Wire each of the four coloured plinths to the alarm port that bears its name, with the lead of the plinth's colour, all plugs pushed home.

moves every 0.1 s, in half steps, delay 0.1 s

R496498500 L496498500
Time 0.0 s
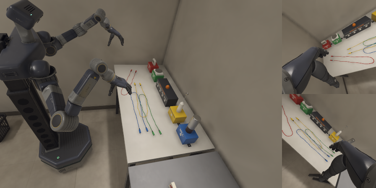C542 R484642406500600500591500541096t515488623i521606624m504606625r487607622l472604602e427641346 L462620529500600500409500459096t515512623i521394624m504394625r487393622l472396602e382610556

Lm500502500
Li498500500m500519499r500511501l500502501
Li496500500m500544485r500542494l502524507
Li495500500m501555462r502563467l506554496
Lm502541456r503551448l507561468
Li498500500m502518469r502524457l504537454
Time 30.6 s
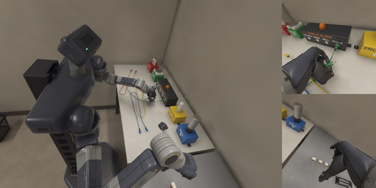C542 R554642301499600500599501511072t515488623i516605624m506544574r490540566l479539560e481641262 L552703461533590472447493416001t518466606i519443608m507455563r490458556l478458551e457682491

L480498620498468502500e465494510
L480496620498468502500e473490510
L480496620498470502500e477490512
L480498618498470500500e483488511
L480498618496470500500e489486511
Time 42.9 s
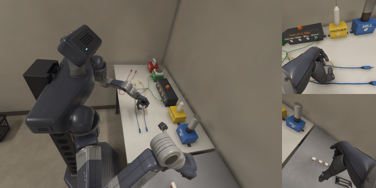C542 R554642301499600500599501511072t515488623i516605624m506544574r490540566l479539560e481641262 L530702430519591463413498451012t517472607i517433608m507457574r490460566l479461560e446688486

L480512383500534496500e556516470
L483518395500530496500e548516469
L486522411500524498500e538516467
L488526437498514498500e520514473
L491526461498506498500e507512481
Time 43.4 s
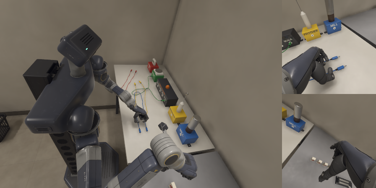C542 R554642301499600500599501511072t515488623i516605624m506544574r490540566l479539560e481641262 L526706399509591459402500479012t517472607i517433608m507457574r490460566l479461560e460693478

L495514482e501506490
hold
hold
hold
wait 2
L498500504
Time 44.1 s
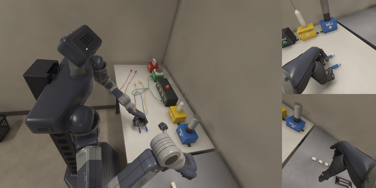C542 R554642301499600500599501511072t515488623i516605624m506544574r490540566l479539560e481641262 L525709394508590458402500482012t517472607i517433608m507457574r490460566l479461560e461694476

hold
hold
L498498502
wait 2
L499514490500498500500
L501528480500494502500
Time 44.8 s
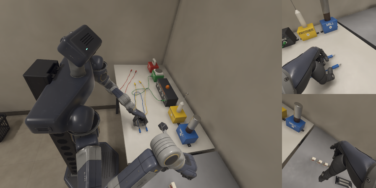C542 R554642301499600500599501511072t515488623i516605624m506544574r490540566l479539560e481641262 L525710394508590458402501482012t517472607i517433608m507457574r490460566l479461560e461694476

L499532480500494502500
L499530484502496500500
L499526492
L498522498
hold
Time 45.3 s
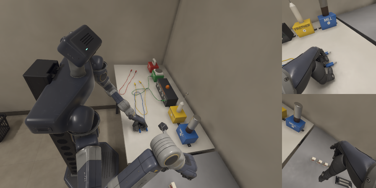C542 R554642301499600500599501511072t515488623i516605624m506544574r490540566l479539560e481641262 L525718390509591459402500478012t517472607i517433608m507457574r490460566l479461560e460697471

L498502502
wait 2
L498500500t500495500i500505500
L500500498i501505500
Li501505500
Li501505500
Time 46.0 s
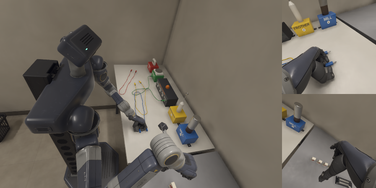C542 R554642301499600500599500511072t515488623i516605624m506544574r490540566l479539560e481641262 L525719389509591459402500478006t517468607i518438608m507457574r490460566l479461560e460697471

L498500498t500499500i500505500
Lt500499500i500505500
L498500498t500501500i500501500
L498500498t501496498i501505497m500500499r500500499l500500499
L498498498t501491495i502509494m500500497r500500497l500500497
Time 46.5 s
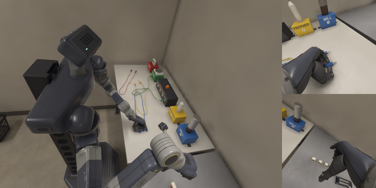C542 R554642301499600500599501511072t515488623i516605624m506544574r490540566l479539560e481641262 L525719389509591459402500478003t517468607i518442608m507457574r490460566l479461560e460697471

L498494500t502487493i503512492
L498484502t501492496i502508496m500500497r500500497l501500497
L500472504498498500500t500495498i501506498m500500497r500500497l501499497
L504462504498492502500m500500497
L508458501498488506500m500500497r499500497l500500498e526510464
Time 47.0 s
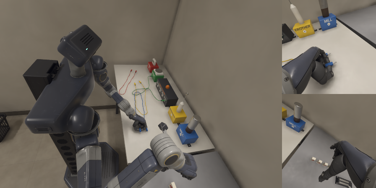C542 R554642301499600500599501511072t515488623i516605624m506544574r490540566l479539560e481641262 L526716389509591459403500477001t518466606i519443607m507456570r491460562l479461556e460698469

L518462499499478510500m500500497r499500497l500500498e547504455
L530470496497468516500e567494451
L541476491493460520500m500500497r500499497l500499498e583482452
L551478488489454521500t501494497i501507496e589472454
L555480486487450521500t501493496i502508495m500499498l500499499e581468452
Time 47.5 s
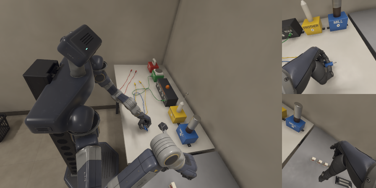C542 R554642301500600500599500511072t515488623i516605624m506544574r490540566l479539560e481641262 L533707388508591458412487454001t517466606i518443608m507456565r490460558l479460552e475697458

L555484486485448519500t501491496i502509495r500499499l500499499e567468451
L557490486481448517500t501490495i502511494m500499499
L557492486479450517500t502489494i502512493r500498499
L557494486479450515500t502487493i503513492
L557496486477450514500
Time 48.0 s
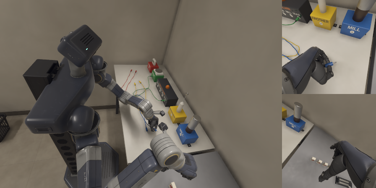C542 R554642301500600500599500511072t515488623i516605624m506544574r490540566l479539560e481641262 L551703383514584448452460422001t518466606i519444608m507455563r490458556l478459551e492690445

L555500488477450512500
L555500490476450508500e522480470
L555502490474450504500e518482475
L555504490472450502500t501489495i502511494e512486475
L550508493474454502500t501488494i502512493
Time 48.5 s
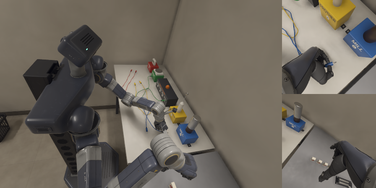C542 R554642301499600500599501511072t515488623i516605624m506544574r490540566l479539560e481641262 L568703379535573441496439421001t518465606i519444608m507455563r490457556l478458551e499684435

L546512495478458499500
L542516497484466497500t501489494i501511493
L540518501488476497500t503488493i498512493
L534522504492488497500i496509494
L526522506498496498500t505493496i495505497
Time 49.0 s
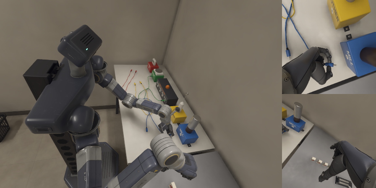C542 R554642301500600500599500511072t515488623i516605624m506544574r490540566l479539560e481641262 L581708378554563444519426435000t515465606i523445607m507455563r490457556l478458551e500682430

L515512507t504495497i498505498
L502502504
Li500505497
Lt500493497i502508496
hold
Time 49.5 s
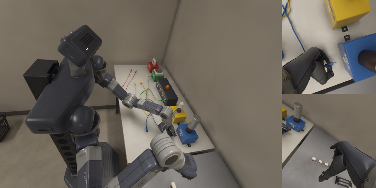C542 R554642301499600500599501511072t515488623i516605624m506544574r490540566l479539560e481641262 L584710378554563444519426435001t518466606i518443608m507455563r490457556l478459551e501681430

hold
hold
hold
hold
hold
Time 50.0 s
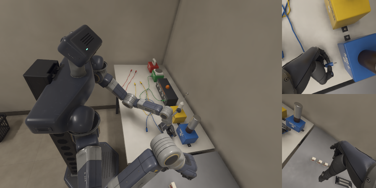C542 R554642301499600500599501511072t515488623i516605624m506544574r490540566l479539560e481641262 L584710378554563444519426435001t517466606i520444608m507455563r490457556l478459551e501681430

L512498505498498502500
L525500508498496502500
L526498506500496502500
L520498505
L514498505
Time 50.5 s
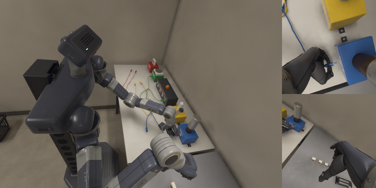C542 R554642301499600500599501511072t515488623i516605624m506544574r490540566l479539560e481641262 L589710379554563445521426436001t517466606i520444608m507455563r490457556l478459551e503678428

L508498505
L506496504
L504498504
hold
L502498502
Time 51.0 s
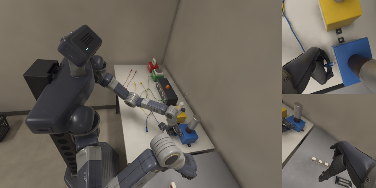C542 R554642301500600500599500511072t515488623i516605624m506544574r490540566l479539560e481641262 L592710380554564445522426436001t517466606i520444608m507455563r490457556l478459551e505676428

hold
hold
Lt502491496i501510495
Lt502489495i501511494
Lt502486492i501514491
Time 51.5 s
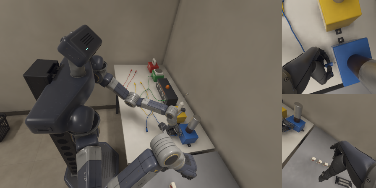C542 R554642301500600500599500511072t515488623i516605624m506544574r490540566l479539560e481641262 L592710380554564445522426436001t517466606i520444609m507455563r490457556l478459551e505675427

L502498504t503479487i503520486m500500501l500500501
L506498504t504476484i504523482
L508496505t504475483m499500500
L510496505m500500499
L514494505l500500499
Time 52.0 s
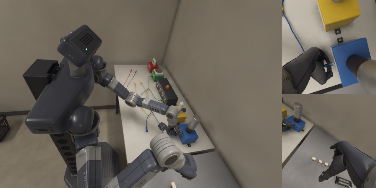C542 R554642301500600500599500511072t515488623i516605624m506544574r490540566l479539560e481641262 L593710380554564445522426436000t516465606i519444608m506455563r490457556l478458552e506675427

L514494503i506524481
L516492505
L520490505
L522488504
L520490503
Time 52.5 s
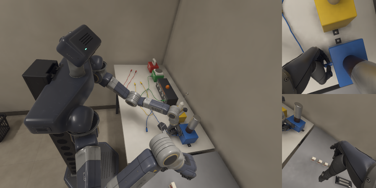C542 R553642301500600500599500511072t515488623i516605624m506544574r490540566l479539560e481641262 L595710380554564446522427436000t515464606i518443609m507455563r490457556l478459551e507672426

L520490503
L522492502
L522492504
L524494504
hold
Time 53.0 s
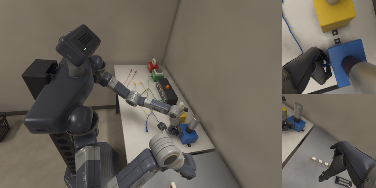C542 R553642301500600500599500511072t515488623i516605624m506544574r490540566l479539560e481641262 L596710381554564446523427436000t513463605i518443609m507455563r490457556l478459551e508671425

L520494505
hold
hold
L508496503t508479487i506523483m500500501r500500501l501500501
L498500502t507490495i503512492m500501505r500501502
L498498502t505503501i500497498m500502508r500501505l501502505
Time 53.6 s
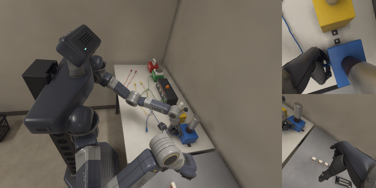C542 R554642301500600500599500511072t515488623i516605624m506544574r490540566l479539560e481641262 L596710381554564446522426436000t513464605i518443609m507455563r490457556l478459551e508671426

L498498502t504508501i499491499m500500506r500502505l501502508
L498494502t503509502i498490500m500500506
L492492501t501507501m500500505r500500502
L484480499t500502500i500498500r500500502l500500502e501500508
L476470500500502500500
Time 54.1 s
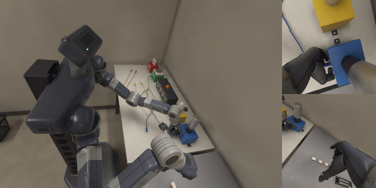C542 R554642301499600500599501511072t515488623i516605624m506544574r490540566l479539560e481641262 L596709381555563445522426436012t517472607i517433608m507457573r490459562l479461559e507672426

L468464500502506500500r500500502
L462464501504512502500i500501500r500500502
L460470503510524501500
L459480509516536501500r500501501
L457486513520546501500r500501501
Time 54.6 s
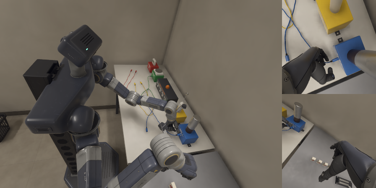C542 R554642301499600500599501511072t515488623i516605624m506544574r490540566l479539560e481641262 L586700380546567442512430429012t517472606i517434608m507457574r490459565l479461560e506675430

L453488513524552498500
L451492515524554496500e494510534
L451496517524554494500
L453500517521554491500
L453504517521554489500
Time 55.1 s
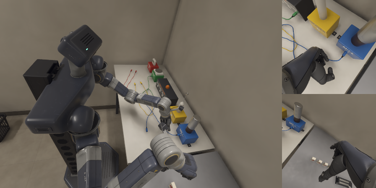C542 R554642301499600500599501511072t515488623i516605624m506544574r490540566l479539560e481641262 L573699384519579442472448419012t517472606i517434608m507457574r490460566l479461560e504678438

L451506517519554487500
L451506517517554483500
L451506517517554481500e465526548
L451508519515554481500e459526551
L451510519513554479500e447530548
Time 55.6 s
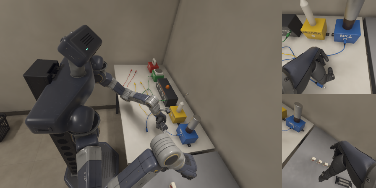C542 R554642301499600500599501511072t515488623i516605624m506544574r490540566l479539560e481641262 L559701389504587452427470439012t517472606i517434608m507457574r490460566l479461560e495686450

L449510518510554477500e437534544
L449514518506554478500e427536541
L451516519504554478500
L453518519503550480500
L457520517501542482500
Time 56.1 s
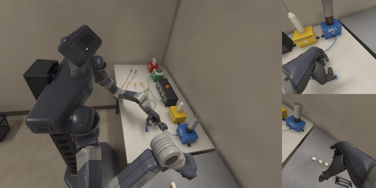C542 R554642301499600500599501511072t515488623i516605624m506544574r490540566l479539560e481641262 L545705394500590457402492483012t517472606i517434608m507457574r490460566l479461560e476696461

L461524515499528488500
L467524512500514494500
L480514507
hold
L498502502500500500500
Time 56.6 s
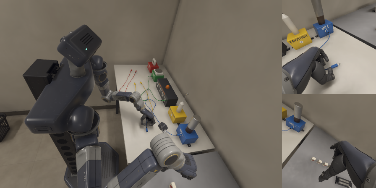C542 R554642301500600500599500511072t515488623i516605624m506544574r490540566l479539560e481641262 L538710396500590457400500501012t517472606i517434608m507457574r490460566l479461560e456703459

hold
hold
L497510492500498500500
L497524484502496500500
L497530482502494500500
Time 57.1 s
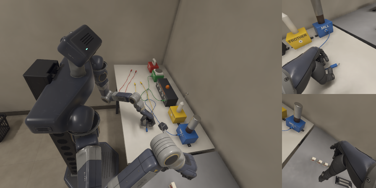C542 R554642301499600500599501511072t515488623i516605624m506544574r490540566l479539560e481641262 L538711396500590457400500500012t517472606i517434608m507457574r490460566l479461560e455703458

L499530486e485506485
L498526494500498498500e483504489
L498520500e485504491
Le494502494
L498502502
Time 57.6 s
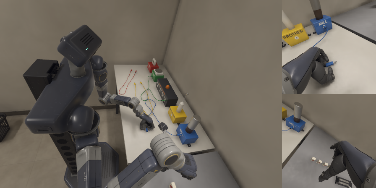C542 R554642301499600500599501511072t515488623i516605624m506544574r490540566l479539560e481641262 L538719392502591458400500497012t517472606i517434608m507457574r490460566l479461560e451705454

hold
hold
L498500502
L498502502
hold
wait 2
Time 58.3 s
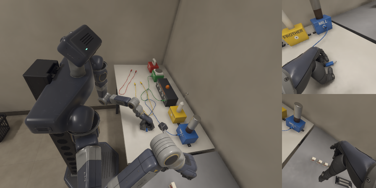C542 R554642301500600500599500511072t515488623i516605624m506544574r490540566l479539560e481641262 L538719392502591458400500497012t518472606i517434608m507457574r490460566l479461560e450705453

Lt500495500i501505500
L498500500
L498500498i501505500
Li500505500
L498500498i500505500
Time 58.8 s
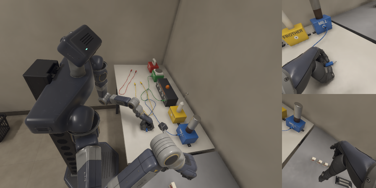C542 R554642301499600500599501511072t515488623i516605624m506544574r490540566l479539560e481641262 L538719392502591458400500497005t518468606i518439608m507457574r490460566l479461560e451705453

Lt499498500i500505500
L498500498t500500499i500502499
Lt501494497i501506496m500500498r500500498l500500498
Lt501489494i502510493m500500497r500500497
L498496500t501492496i501508495m500500497l501500497
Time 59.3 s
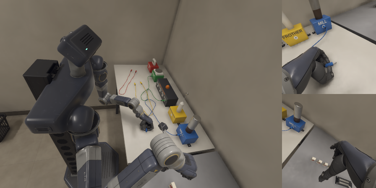C542 R554642301499600500599501511072t515488623i516605624m506544574r490540566l479539560e481641262 L538719392502591458400500497002t517467606i518443608m507457574r490460566l479461560e451705454

L498482502t501495498i501505498m500500497r500500497
L498468504500498500500m500500497r500500497l501499497
L499460512500494502500m500500497
L499458522498488502500t500495498m500500497r500500497l500500498
L503460540498476502500m500500497l500500498
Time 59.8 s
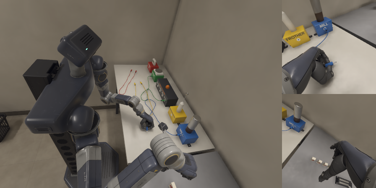C542 R554642301499600500599500511072t515488623i516605624m506544574r490540566l479539560e481641262 L538714392502591458400500495001t518466606i519443607m507457569r491460561l479460555e456704456

L506466556500466504500m500500497r500499497l500500498
L509472574500456506500e511496507
L512478587498448506500m500500497r499499498l500499498e507496508
L515486597497444508500t501494497i501507497m500499498r499499499e504496506
L515490601497442508500t501492496i502509496e509496507
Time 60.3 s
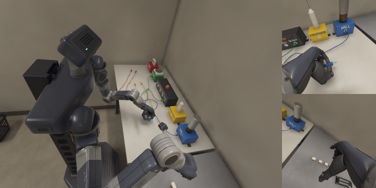C542 R554642301499600500599500511072t515488623i516605624m506544574r490540566l479539560e481641262 L541705409513591460408495460001t518466606i519443608m507457565r490459557l479460553e457703457

L515494601496442506500t501491496i502510495m500499499r500498499l500499499e511496509
L515496601496442506500t501489495i502511494e515494513
L515496601494442506500t501488494i501512493e521490515
L515494601494442504500t501489494i501510494e525488516
L517496601494442504500t501490495e527486518
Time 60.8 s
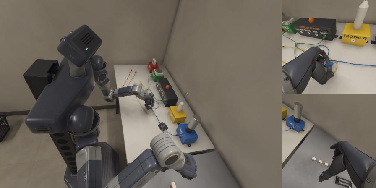C542 R554642301499600500599500511072t515488623i516605624m506544574r490540566l479539560e481641262 L546703437528590467444487418001t518466606i521444608m507455563r490457556l478458551e460702460

L517498599494442504500t502495497i498505497m500499499e531484520
L519500599494442502500i501505498e533482520
L523502597494442500500e533480518
L526506586492446501500e535478516
L525512574494454500500e535480514
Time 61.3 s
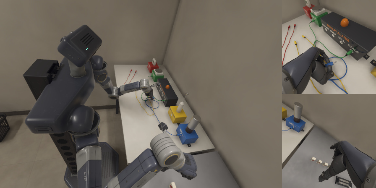C542 R554642301500600500599500511072t515488623i516605624m506544574r490540566l479539560e481641262 L552703466540589480497480402002t518466606i519443608m507454562r490457556l478458551e468697465

L528516558496466500500
L531520542498476498500
L530524524
L525524510500496500500
L514514503
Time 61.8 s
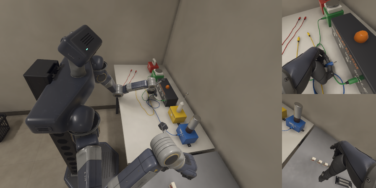C542 R554642301499600500599501511072t515488623i516605624m506544574r490540566l479539560e481641262 L560708480545589489525476406002t519466606i519443608m507454562r490457556l478458551e475693467

hold
hold
hold
hold
hold
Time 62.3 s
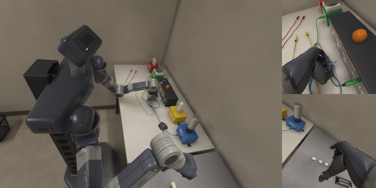C542 R554642301500600500599500511072t515488623i516605624m506544574r490540566l479539560e481641262 L562710480545589489525476406002t519466606i519443608m507454562r490457556l478458551e476693467

L512500503500508498500
L526502506500512498500
L528502506500508500500
L522500504
L514498503
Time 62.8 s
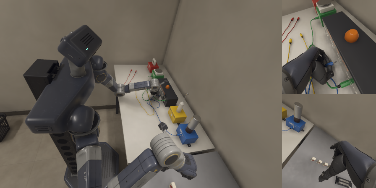C542 R554642301499600500599501511072t515488623i516605624m506544574r490540566l479539560e481641262 L568711481544589487520476405002t519466606i519443608m507454562r490457556l478458551e478691468

L508498501
L506498502
L504498502
L502498502
L502500502
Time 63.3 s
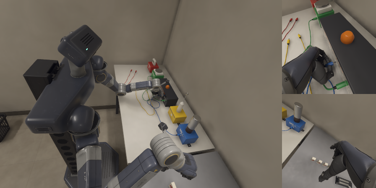C542 R554642301500600500599500511072t515488623i516605624m506544574r490540566l479539560e481641262 L570711482544589487520476405002t519466606i519443608m507454562r490457556l478458551e481690468

hold
Lt500495498i501507496m500500501
Lt500493497i501508495
Lt501492496i502510494
Lt501488494i502512492
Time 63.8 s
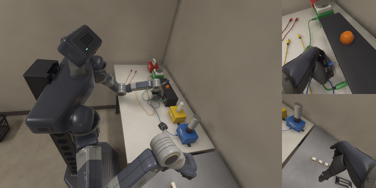C542 R554642301500600500599500511072t515488623i516605624m506544574r490540566l479539560e481641262 L571711482544589487520476405001t518466606i518443608m507454563r490457556l478458551e481690468

L502498502t502481489i504518486m500501501
L508498501t503478486i503522482m500501500
L510496499t504477485i502524481
L510496499t505477485i504523482
L514496499i505523483
